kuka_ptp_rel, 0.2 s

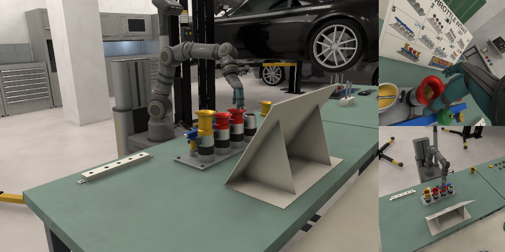R joints -24 11 -21 83 -24 61 51, 540 -15 180, -1 0 -100, 77 -64 0, 81, tips 13 -11 103, 18 90 104, 3 89 105. Torso joints 431. Base. Camera 1188 -921 419, -68 68 -28, 71 70 -4

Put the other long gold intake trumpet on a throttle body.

PTP_REL {A1 -1.56, A2 -1.65, A3 1.19, A4 0.34, A5 -0.57, A6 1.09, A7 -0.45}
